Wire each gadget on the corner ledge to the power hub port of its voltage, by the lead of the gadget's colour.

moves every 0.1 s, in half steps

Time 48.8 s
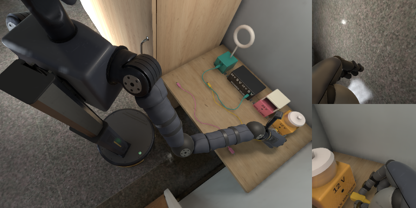C566 R645691294551572547568500426001t516536624i517560625m507545563r490543556l478542551e524660275 L380753384462577449543466416096t515512623i521394624m504394625r487393622l472396602e344670356

R516504510500496500500t502513496i501486495
Rt501507498i500491497
Rt501505499i500493498
hold
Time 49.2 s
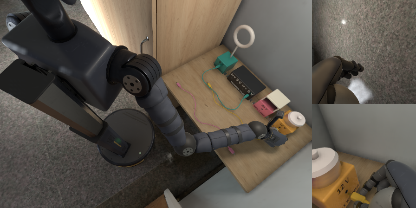C566 R648691296551572548569500428003t516535624i516560625m507545563r490543556l478542551e526659275 L380753384462577449543465416096t515512623i521394624m504394625r487393622l472396602e344670356

Rt501506498
R502500500502502498500t501508498i501492498
R506500502506502496500
R506500504504502496500
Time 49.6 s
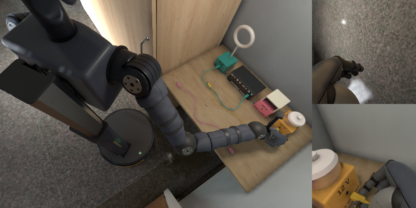C566 R648691296552570549568500427003t517535624i516560625m507545563r490543556l478542551e526660276 L380753384462577449543465416096t515512623i521394624m504394625r487393622l472396602e344670356

R506500504
R504500504
R504498504
R504500502t501509497i501491497
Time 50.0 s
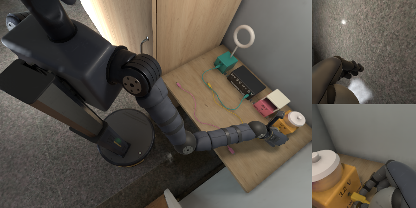C566 R649691296553569549568500427003t516535624i516560625m507545563r490543556l478542551e527660277 L380753384462577449543465416096t515512623i521394624m504394625r487393622l472396602e344670356

Rt502510497i502489496
Rt502512496i502487495
Rt502514495i502486495
Rt503519493i503482493
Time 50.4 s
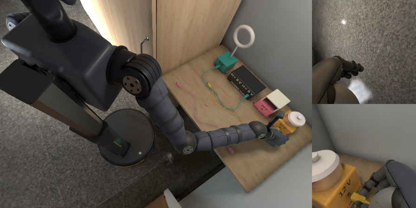C566 R649691296553569549568500427002t516535624i516559625m507545563r490543556l478542551e527660277 L380753384462577449543465416096t515512623i521394624m504394625r487393622l472396602e344670356

R504500504t504526489i505476489
R504500506500502500500t504526489i505475488
R504500506t504526489i505474488
R506500508502502500500
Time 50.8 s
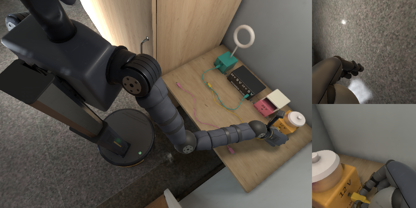C566 R649691296554569548567500426001t516536624i516559625m507545563r490543556l478542551e527660278 L380753384462577449543465416096t515512623i521394624m504394625r487393622l472396602e344670356

R508500510502502500500
R508502510500502498500
R508502510500502498500t504525490i505476489
R508500510500502500500
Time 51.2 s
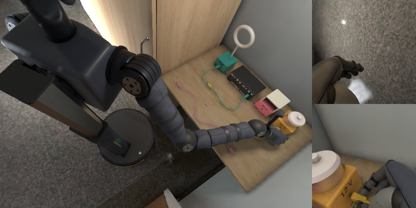C566 R650691297555569547565500424001t516536624i516559625m507545563r490543556l478542551e528661280 L380753384462577449543465416096t515512623i521394624m504394625r487393622l472396602e344670356

R508500512500502500500
R510502514t505524490i505477490
hold
hold
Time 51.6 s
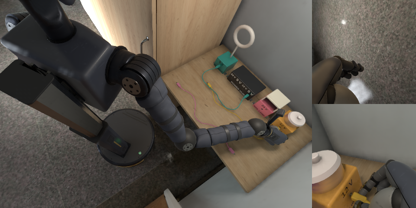C566 R650692297555569546564500424001t515536624i516559625m507545563r490543556l478542551e528662281 L380753384462577449542466416096t515512623i521394624m504394625r487393622l472396602e344670356

R510500512500502500500
R512498514
R512498516502502498500
R514498516502502498500
